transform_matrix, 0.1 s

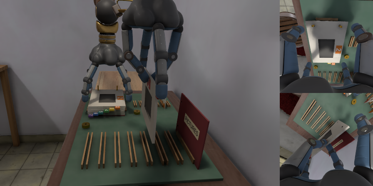R 701 -169 1094, 1 0 -100, 100 0 1, 0, tips 0 -10 178, 119 0 175, 0 9 178, -122 0 174. L 592 115 957, 0 0 -100, 69 73 0, 195, tips 0 111 179, 102 0 180, 2 -103 180, -105 2 179. Base. Camera 613 -627 1217, 13 93 -34, 99 -12 5
right matrix: -0.002 1.000 0.007 0.701 1.000 0.002 -0.002 -0.169 -0.002 0.007 -1.000 1.094; gripper: 0.000; thumb: 0.000 -0.010 0.178; index: 0.119 0.000 0.175; middle: 0.000 0.009 0.178; ring: -0.122 0.000 0.174
left matrix: -0.726 0.687 -0.004 0.592 0.687 0.726 -0.002 0.115 0.002 -0.004 -1.000 0.957; gripper: 0.195; thumb: 0.000 0.111 0.179; index: 0.102 0.000 0.180; middle: 0.002 -0.103 0.180; ring: -0.105 0.002 0.179
base: 0.000 0.000 0.000

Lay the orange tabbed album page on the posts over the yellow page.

right matrix: -0.002 1.000 -0.011 0.700 1.000 0.002 -0.002 -0.169 -0.002 -0.011 -1.000 1.146; thumb: 0.000 0.010 0.165; index: 0.116 0.000 0.176; middle: 0.000 -0.020 0.156; ring: -0.116 0.000 0.177
left matrix: -0.794 0.608 0.022 0.609 0.608 0.794 -0.009 0.118 -0.023 0.006 -1.000 0.986; thumb: 0.000 0.119 0.175; index: 0.117 0.000 0.175; middle: 0.000 -0.117 0.175; ring: -0.118 0.000 0.175
